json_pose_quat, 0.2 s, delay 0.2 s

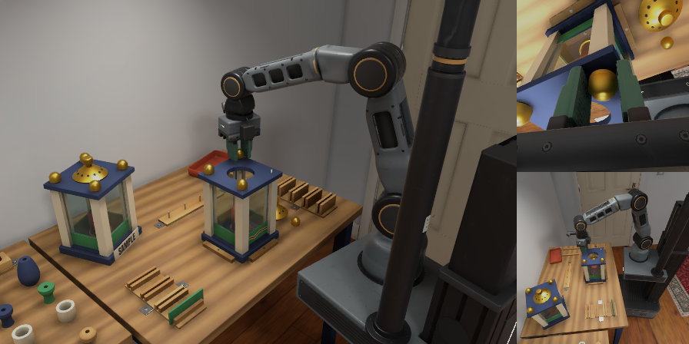R 460 162 1001, 0 1 -100, -8 -100 -1, 29. Base. Camera -392 776 1516, 69 -55 -48, -61 -79 2
{"arm": {"position": [0.460, 0.162, 1.001], "rotation": [0.003, -0.999, 0.042, 0.001], "gripper": 0.029}, "base": [0.000, 0.000, 0.000]}

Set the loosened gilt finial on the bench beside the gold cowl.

{"arm": {"rotation": [0.003, -0.998, 0.060, 0.001], "gripper": 0.039}}
